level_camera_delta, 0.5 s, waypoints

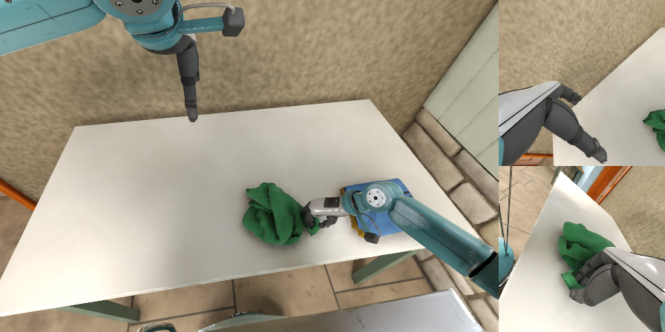R 201 643 291, 0 100 0, -93 0 37, 16, tips 16 29 124, 21 60 126, 4 60 125. L -100 233 349, 0 100 0, 15 0 -99, 96, tips 15 12 123, 21 -106 124, 4 -106 125. Base. Head -9 52. Camera 1462, 0 78 62, 100 0 0

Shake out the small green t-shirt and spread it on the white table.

R501503499500500500485t499509500i500488500m500491500 L500500500
